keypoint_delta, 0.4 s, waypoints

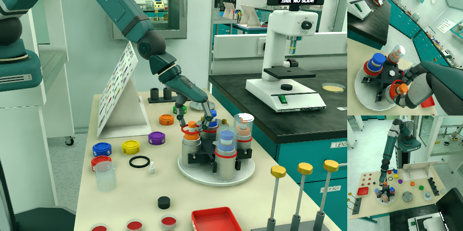R 53 347 770, 0 100 0, 92 0 -40, 40, tips 15 19 124, 21 73 125, 4 75 125. Base. Camera 485, 0 39 92, 100 0 0

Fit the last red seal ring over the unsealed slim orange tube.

R500526500514499494487499506t501507499i500496499m500497499 B500500500
